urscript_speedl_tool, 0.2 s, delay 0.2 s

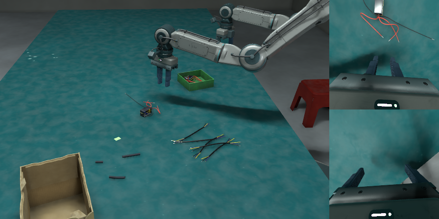R 326 706 1985, 0 100 0, 65 0 76, 110. L 2 682 1501, -2 100 -1, -75 -1 66, 32. Camera 773, 0 48 88, 100 -1 0

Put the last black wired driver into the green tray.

speedl(in_tool([0.000, -0.001, 0.000, 0.00, 0.00, 0.00]), a=5) # right
rq_move(0) # right
speedl(in_tool([0.142, -0.032, -0.001, 0.01, 0.01, 0.00]), a=5) # left
rq_move(181) # left
